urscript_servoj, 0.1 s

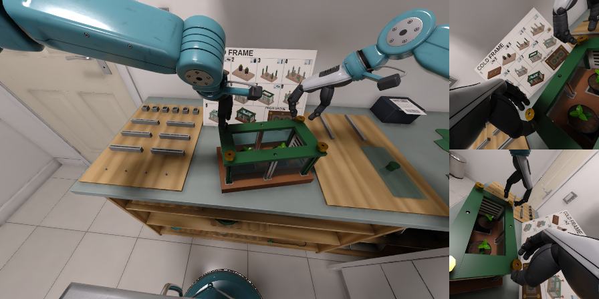R joints 112 46 -89 83 114 -66 -31, 589 -190 990, 0 0 -100, 40 92 0, 33, tips 15 23 124, 24 71 126, 7 71 125. L joints 134 21 -111 109 78 -68 89, 532 43 987, -1 -1 -100, -100 5 1, 33, tips 15 -23 124, 24 -71 125, 6 -71 125. Torso joints 206. Base. Head 6 49. Camera 190 7 1256, 66 7 -75, 10 -100 0
servoj([1.9583, 0.7979, -1.5568, 1.4471, 1.9912, -1.1558, -0.5444]) # right
rq_move(167) # right
set_thumb([0.015, 0.023, 0.124]) # right
set_index([0.024, 0.071, 0.126]) # right
set_middle([0.007, 0.071, 0.125]) # right
servoj([2.3469, 0.3743, -1.9342, 1.9055, 1.3570, -1.1922, 1.5461]) # left
rq_move(168) # left
set_thumb([0.015, -0.023, 0.124]) # left
set_index([0.024, -0.071, 0.125]) # left
set_middle([0.006, -0.071, 0.125]) # left
set_torso([0.206])
set_base([0.000, 0.000, 0.0000])
set_head([0.1000, 0.8509])

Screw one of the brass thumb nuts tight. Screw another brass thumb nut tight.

servoj([1.8953, 0.6346, -1.4669, 1.1239, 2.1538, -1.4692, -1.1148]) # right
rq_move(169) # right
set_index([0.024, 0.070, 0.126]) # right
servoj([2.3708, 0.1972, -1.9588, 1.7773, 1.4747, -1.4366, 1.9548]) # left
set_thumb([0.016, -0.023, 0.124]) # left
set_base([0.000, 0.000, 0.0002])
set_head([0.1016, 0.8483])
